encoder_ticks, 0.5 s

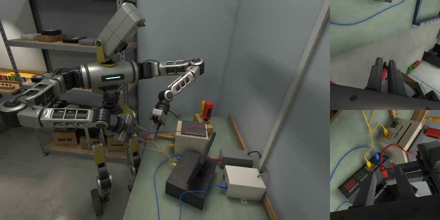R joints 83 40 -93 109 -71 38 -150, 408 30 209, 0 79 -61, -44 55 71, 33. L joints 108 52 -121 128 -122 31 133, 429 76 196, 44 -55 -71, 44 -56 70, 11. Torso joints 418. Base. Camera 1020 -239 697, -75 47 -47, 51 86 5
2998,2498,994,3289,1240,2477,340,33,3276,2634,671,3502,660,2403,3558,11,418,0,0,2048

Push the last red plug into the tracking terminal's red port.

2983,2470,982,3274,1214,2452,354,33,3276,2635,671,3502,662,2402,3557,0,418,0,0,2048
